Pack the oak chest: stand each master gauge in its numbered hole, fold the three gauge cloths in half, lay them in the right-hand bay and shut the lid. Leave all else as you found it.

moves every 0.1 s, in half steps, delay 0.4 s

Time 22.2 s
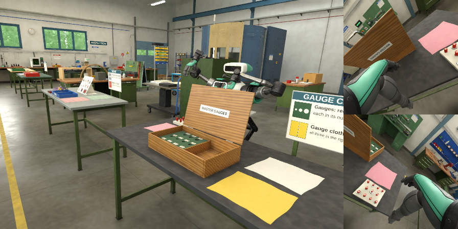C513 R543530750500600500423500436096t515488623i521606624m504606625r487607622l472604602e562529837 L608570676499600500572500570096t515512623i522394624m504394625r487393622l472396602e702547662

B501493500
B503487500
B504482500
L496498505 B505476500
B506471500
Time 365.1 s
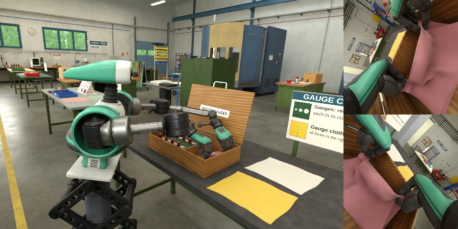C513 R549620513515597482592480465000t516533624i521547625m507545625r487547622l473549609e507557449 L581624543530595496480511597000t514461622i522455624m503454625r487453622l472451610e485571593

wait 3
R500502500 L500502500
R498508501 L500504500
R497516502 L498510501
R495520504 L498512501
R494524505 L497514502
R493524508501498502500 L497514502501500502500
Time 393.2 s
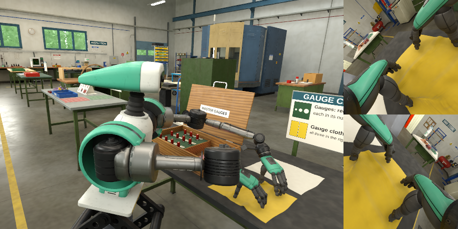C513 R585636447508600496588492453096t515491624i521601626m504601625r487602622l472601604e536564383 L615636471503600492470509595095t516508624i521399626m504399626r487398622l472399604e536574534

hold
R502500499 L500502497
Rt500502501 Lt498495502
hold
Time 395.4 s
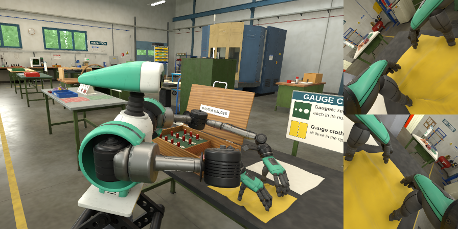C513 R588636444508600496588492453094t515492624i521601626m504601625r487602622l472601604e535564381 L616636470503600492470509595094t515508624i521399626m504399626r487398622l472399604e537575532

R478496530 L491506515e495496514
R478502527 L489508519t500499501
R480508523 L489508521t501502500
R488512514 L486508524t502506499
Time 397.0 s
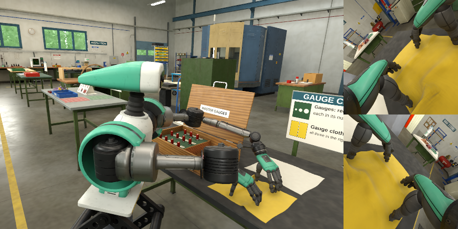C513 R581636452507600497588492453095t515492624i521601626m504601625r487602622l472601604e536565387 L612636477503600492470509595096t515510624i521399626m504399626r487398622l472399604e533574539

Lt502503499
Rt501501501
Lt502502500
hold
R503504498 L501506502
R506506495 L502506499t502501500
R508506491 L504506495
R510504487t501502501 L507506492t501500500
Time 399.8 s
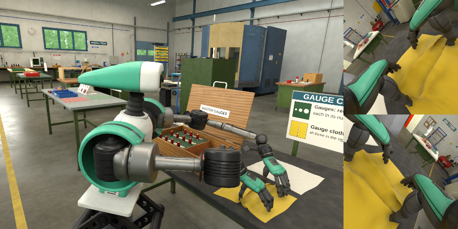C513 R589636443507600497588492453095t514492623i521601626m504601625r487602622l472601604e535564381 L617637470503600492470508595094t515508624i521399626m504399626r487398622l472399604e537574531

hold
Lt499491502
hold
Rt499502500
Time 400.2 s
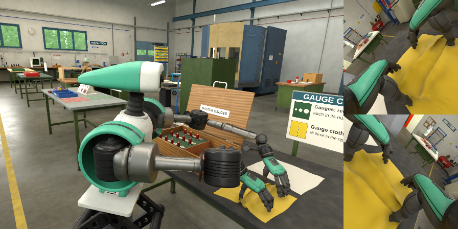C513 R589636443507600497588492453096t515491623i521601626m504601625r487602622l472601604e535564380 L617636470503600492470508595093t515507624i521399626m504399626r487398622l472399604e537574531

hold
R500506500 L500506497
R497506502t499503501 L498506501
R492506509 L495506506
R487506515 L490506510
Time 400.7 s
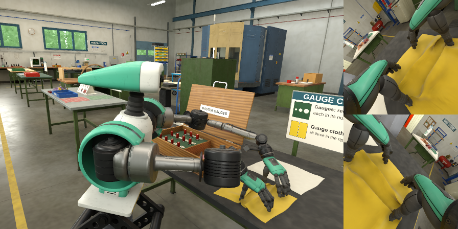C513 R589636443507600497588492453094t515492624i521601626m504601625r487602622l472601604e535564380 L617636469503600492470508595093t515507624i521399626m504399626r487398622l472399604e537574531

R483506521 L488506514t500494501
R480506523t502496499 L487508515t501497501
R477508526t503493499 L486508518t503500500
R475508527t505490498 L483508521t505504500e489496521
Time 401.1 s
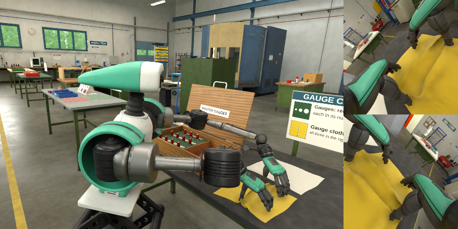C513 R589636444507600497588492453092t514495625i521601626m504601625r487602622l472601604e535564381 L617636470503600492470508595091t514505625i521399626m504399626r487398622l472399604e537574532

R475508527t505488498 L482508522t506508499
R478508527t506487497 L483508524t507512498
R478508527t506487497 L484508522t508513498
R478506527t506489497 L484508522t508514497
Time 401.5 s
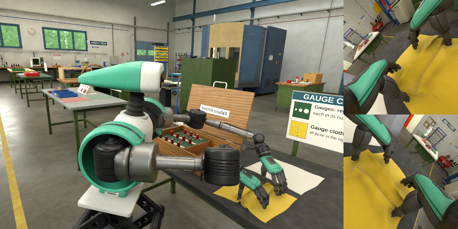C513 R586636447507600496588492453085t511501626i521601626m504601625r487602622l472601604e536564383 L615636472503600492470509595083t510496626i521399626m504399626r487398622l472399604e535574535

R478506524t505490497 L483508521t507514497
R483506521e499516516 L486508518t505512497
R487504515e499520508 L491508515t504510497
Rt503496499e499516506
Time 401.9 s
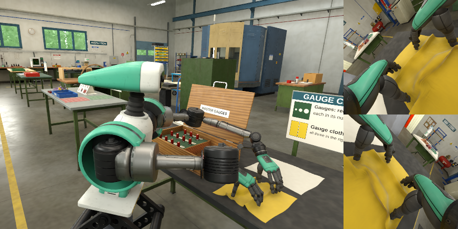C513 R582636452507600496588492453092t514494625i521601626m504601625r487602622l472601604e536565387 L612636476503600492470509595086t513500626i521399626m504399626r487398622l472399604e533573539

R496504505t502498500 Lt502507498
Rt501500500 L496506505t501506498
hold
Rt501501500 Lt500503499
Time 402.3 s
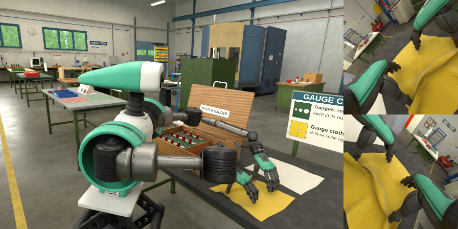C513 R579636455507600496588492453096t516488623i521601626m504601625r487602622l472601604e536567389 L609636478503600492470509595095t517509624i521399626m504399626r487398622l472399604e531573542

Rt500501500 L498506504t500503499
Rt501502501 Lt499502500
hold
Rt501503501 Lt499501500
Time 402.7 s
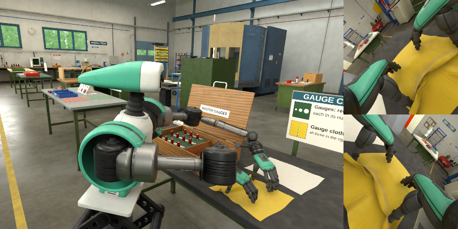C513 R579636456507600496588492453096t517488623i521601626m504601625r487602622l472601604e536567389 L609636479503600492470509595096t518511623i521399626m504399626r487398622l472399604e530573542

Rt500503501
Rt500504501 Lt498501500
Rt499507501i500496500m500497500r500497500l500497501 Lt498496500i500503500m500503500r500504500l500502501
R497502502498500497500t499512501i500491500m500491500r500492500l500493503 L501504507497502500500t498490501i500509500m500509500r500509500l500507503
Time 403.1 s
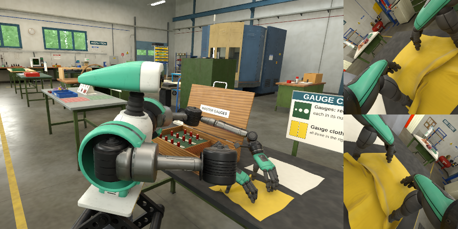C513 R579636456507600496588492453096t516489624i521601626m504601625r487602622l472601604e536567389 L609636479503600492470509595096t517510624i521399626m504399626r487398622l472399604e530573542

R495502504496500495500t499513501i500491500m500494500r500494500l500495502e500514503 L499504508t499486501i500511500m500511500r500512500l500508504
R497502502t499512502i500498500m500499500r500495500e498520501 L499504508496500498500t498485501i500510500m500511500r500512500l501507503
R497504500t501523501i500493501m500496500r500495500l501497502e499520498 L499504506t498487501i500503500m500505500r500505500l501508502
R497506500t500504500i500498500m500497500r500498500 L499506506497500500500t499500501i500503500m500505500r500504500
R497506500499502498500t500498500m500495500r500497500 L499506506t499503500i500503500
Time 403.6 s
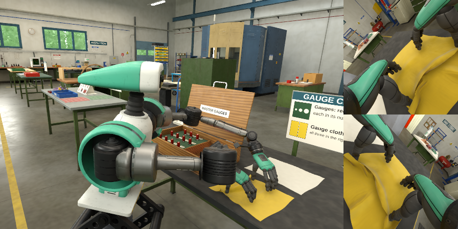C513 R578636456508600496588491453086t516494624i521594626m504596625r487596622l472596606e536567390 L609636480503600491470509595086t517506624i521406626m504405626r487405622l472404607e530573542

R499506498t500503500i500502499m500499500r500496500l500497501e500512503 L499508506m500503500
R497506502t500516500i500495500m500496499r500495500l500497501e498516501 L499508508t500501500i500499500m500500499r500504500l500502500
R495508504t499501500i500499500m500499500r500500499l499500500 L497508510t500491501i500503500m500503500r500504500l500503500
Rt500503500i500499500m500499500r500499500l500499500 L497508512t499500499i500501499m500501500r500499500l500499500
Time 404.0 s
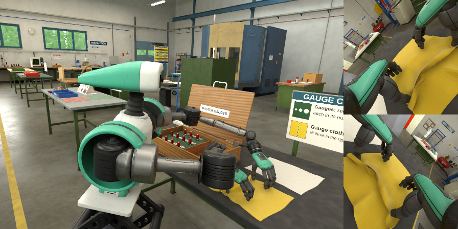C513 R577636457509600496588490453074t515502625i521589626m504592625r488592622l473593608e535570390 L608636481503600491470510595072t516500625i521412626m504413626r487413622l473413609e529573544

Rt500500499i500503500l500496501 L497510510t499497499r500498500
Ri500501500r500501500l501500500 L499510508t500502500i500502500m500502500r500500499l499500500
Rt500501500l501501500 Lt500488500i500510500m500507499r500507500l500507500
R500506500 Lt499498500i500500501m500499500r500499500l500499500
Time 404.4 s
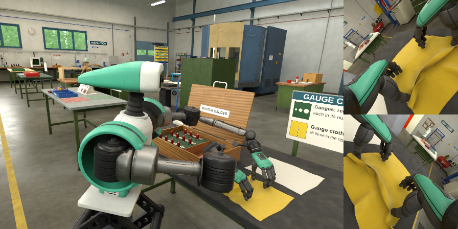C513 R576636457509599496587490453070t515504625i521588626m504589625r488589621l472590609e535572390 L608636482503599491470510595065t516496626i521415626m504416625r487418622l473416609e529573544

Rl500502500 Lt500496499i500502500m500501500r500501500l500501500
Lt499500499i500494500m500495500r500496500l500496500
Lm500497500
hold
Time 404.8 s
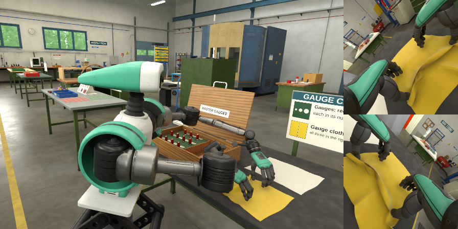C513 R576636457509600496588490453071t515503624i521589626m504589625r487589622l473590609e535572390 L608636483503600491470510595055t516491625i521422625m504421625r487420621l473418609e528573545

R502508499500500500500 L500508500500500500500r500499500
R502510499501500504500t500502501 L500510500504500502500
R502512499503500508500 L502514499508500504500t499499500
R503514498503500508500 L503514500511500504500
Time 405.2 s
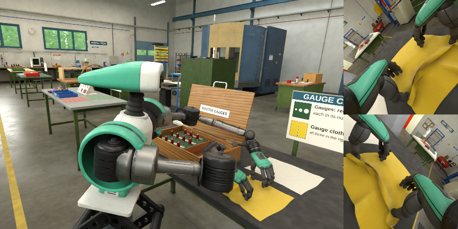C513 R576636457509600496588490453071t515504624i521589626m504589625r487590621l473590609e535572390 L608636483503600491470510595060t516492624i521416626m504416625r487416622l472413609e528573545

R503514498502500506500 L503514500511500504500t499498501
R503514498501500504500 L503514500507500502500
R502514499501500504500t500499500i500501500 L501512502504502502500
Rt500504500i500498500m500498500r500495500l499497500 Lt498498500
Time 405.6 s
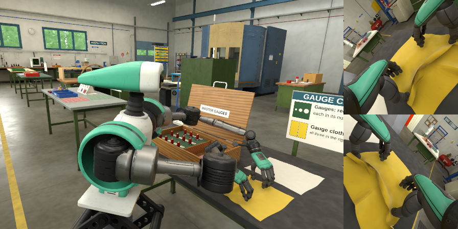C513 R576636458505600498588494452069t515505625i521589626m504589625r487590621l473590609e535573389 L608637483502600495470505595061t515492624i521416626m504416625r487416622l472413609e529573544

Rt500511500i500495500m500496500l499497500
Rt501517499i500492500m500495500
Rt501515500r500498500l499501499
Rt500511500i500497500m500494500r500497500l499500498 L501512502t497499500i501501500
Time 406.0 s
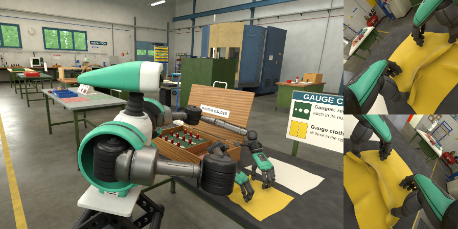C513 R576637457501600500588499452070t515504625i521589626m504589625r487590621l473589609e535573388 L608637483500600500470500595060t516491625i521415626m504415625r487416622l472413609e530572542

Rm500494500r500495500l499499498
Rt500508500
Rt501513499i500497499m500495499 Lt499495500i500505500m500505500r500505500l500504500
Rt501524497i500492499m500492499 Lt499489500i500510500m500510500r500511500l500510500
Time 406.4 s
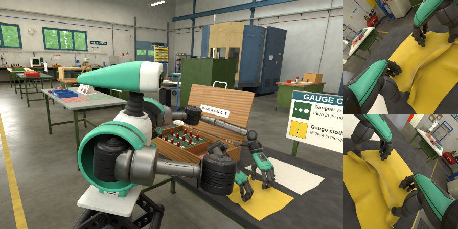C513 R575637458501600500588499452062t515507625i521582626m504587625r488584621l473583611e535573388 L608637483500600500470500595060t516490625i521415626m504415625r487416622l472413609e530572542

Rt502532495i500488499m500490499r500499500l500499500 Li500512500m500512500l500511500
Rt502533494i500488498m500491499r500496500l500496500 Lt500496500i500501500m501500500r500502500l500502500
R506510495t502528493i500488498m500490499r500492500l500492500 Lt500483498i500507499m500501499r500501500l500501500
Rt501513496i499490498m500490499r500489500l500489500 Lt501472495i499513498m500503499r500501500
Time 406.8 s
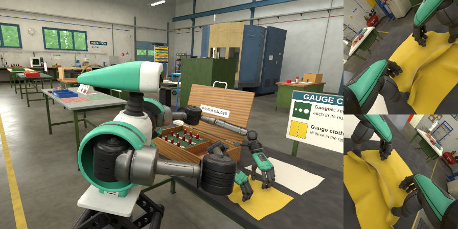C513 R576637458501600500588499452061t515507625i521581626m504585625r488580621l472582609e535573388 L608637483500600500470500595060t516491625i521416626m504416625r487417622l472415610e531572542

Rt500498502i500495500m500493501r500490500l500490500 Lt501467493i499515497m500507498
Rt499492504r500492500l500492500 Lt502471493i499515497m500508499r500504500l500504500
Rt499490504i500499501r500494500l500495500 Li500514497m500508499r500507500l500508500
Rm499498501r500496500l501496500 Lt500500501i500510499m500505500r500508500l500508500
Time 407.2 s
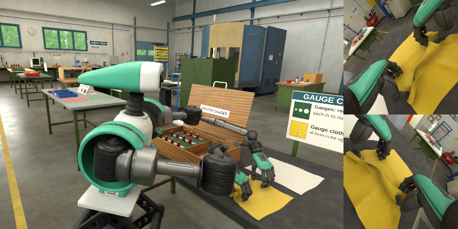C513 R576637457502600500588498452016t517539619i521568624m505572623r488576622l472578609e535573388 L608637483500600500470500595052t516489625i522421626m504422625r487424622l472422610e530572542

Rt499495502i500500501r500497500 Lt499508504i500506500m500503501r500507500l500507500
Rt500495502l500498500 Lt498510504i500504500r500505500l500505500
Ri500501500r500498500l500498500 Lt499509503i500503500r500504500l500504500
Rm500497500 Lt499506502i500503500r500503500
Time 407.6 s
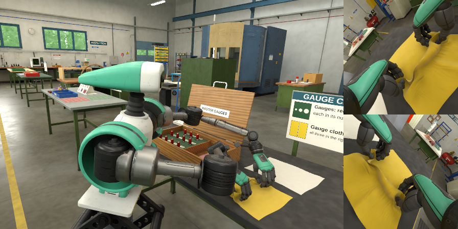C513 R577637457502600499588498452015t516536622i521564624m505567624r488564622l472566609e535573388 L608638482500600499471501596008t517456618i521432624m504432623r487429622l472427610e531572542

Rt500495501 Lt499505502
Rr500499500l500499500 Lt500504501i500502500l500501500
Lm500500501r500501500
Rt500501500i500497500m500496500 Lt500498499i500505499m500502500
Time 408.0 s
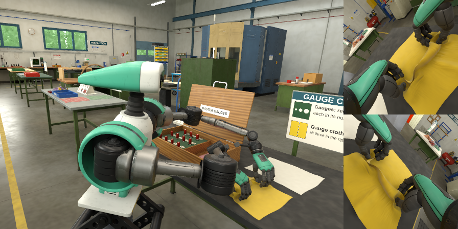C513 R577637457503600499588497452017t516534623i521565625m504567625r488561622l472563609e535573388 L608637482500600499470501595017t516466622i521433625m504435624r487438622l472436610e531572542

Rt501509498i500492499m500494499 Lt501488497i499510498m500504499l501501500
R496508501t502519493i499488497m500491498 L498508507t502479492i499515496m500507498
R496506501t502521492i499488496m500489497r500499500l500499500 Lt502481492i499516495m500506498r500501500
Ri500491497r500498500l500498500 Lt501488495i500515496m500505499r500502500l500502500
Rt502512495i500490497m500494499r500497500l500497500
Rt502512495i500489497m500496500r500497500 Lt501490496m500505499r500503500l500503500
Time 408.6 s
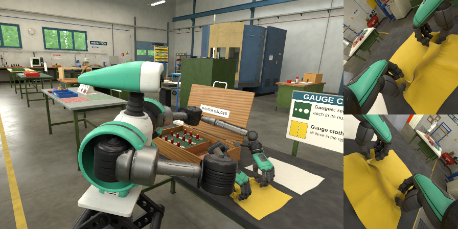C513 R577637457503600499588497452011t516538622i521560624m504566625r488560622l472562609e535573388 L608637482500600499470501596010t516461621i521434625m504438624r487440622l472437610e531572542

Rt501513494i499488496m500495499r500497500l500497500 L498506504t501489495i499514495m500506498r500503500l500503500
Rt501514494i499487496m500495499 Lt501488495r500503500l500503500
Rr500498500l500497500
Rt501515493i499486495m500495498r500498500 Li499515495
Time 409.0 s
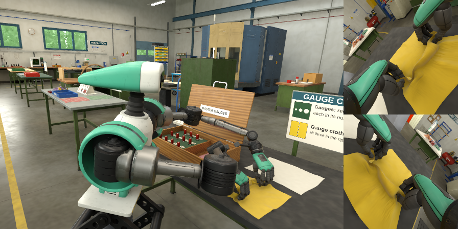C513 R576637457502600499588498452000t517545620i521559624m504557623r488557622l472559609e535573388 L608637483500600499470501595000t517454619i521440624m504441624r487441622l473439610e530572542

Rt501516493i499485495m501494498r500498500l500498500 Lt501487494m501506498r500501500l500501500
hold
Rr500499500 Li499516495r500501500l500501500
R497506502t502517492i499484494m500494497r500498500l500499500 Lt501486494m500506498r500501500
Rm500493497 Lm500507498r500501500l500501500
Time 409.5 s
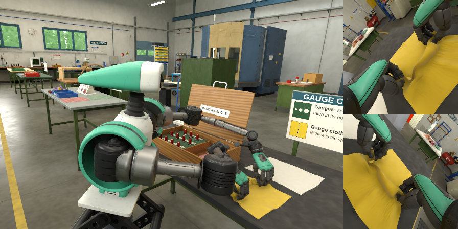C513 R576637457502600499588498452000t517545620i521559625m504555624r488554622l472555609e535573388 L608637483500600499470501595000t517454620i521440625m504442624r487445622l472443610e530572542

Rl500499500 Lt501485493i500516494r500502500l500502500
Lt502484493i500517494
Rt502518492 Lm500507497r500502500
Ll500501500
Rl500499500 Lt501483492i498518493m501508497r500502500l500501500
Rr500499500 Lm501508497l500501500
R497504500i500483494 L498508504
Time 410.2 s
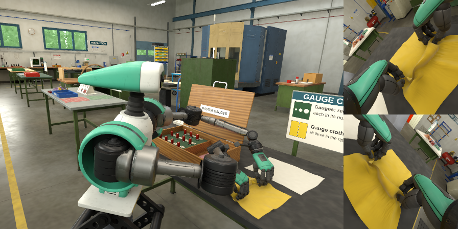C513 R576637457502600499588498452000t517545621i520558625m504554624r488551622l472554609e535573388 L608637483500600499470501595000t517454621i522441626m504443625r487447622l472445610e530572542

R497500500t502518491 L498504504t501482492l500501500
R498496501 L498498504
R498488501m500493497 L498490504t501482491m500508496
R498482501m500493497 L500482503i499519493r500501500
R498478501i497483493l501499500 L500476500m500509496
R500478500t501519491r500499500 L499478498l500501500
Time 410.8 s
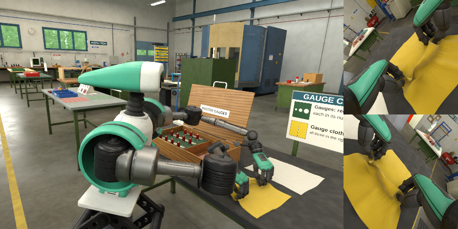C513 R576637457502600499588498452000t517546621i522558626m504554625r488550622l472553609e535573388 L608637483500600499470501595000t517454621i521441626m504444625r487449622l472447610e530572542

R500478500m501493497 L500480500t501481491
R499480498 L500480500r500501500e497484502
R500480500 L500478500
R500480500 L500478500t501480490
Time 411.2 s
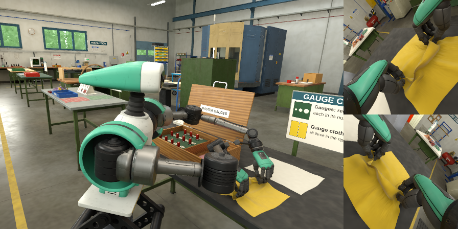C513 R576634457502600499588498452000t517545621i523558626m504553625r488550622l472552609e535572388 L608634483500600500470500595000t517454622i522442626m504444625r487449622l472448610e530571543

R499480498 L500480500i497518493m501509496
R499482498 L500480500
R500484500 L500484500r500501499l501501500
R500490500 L497492500
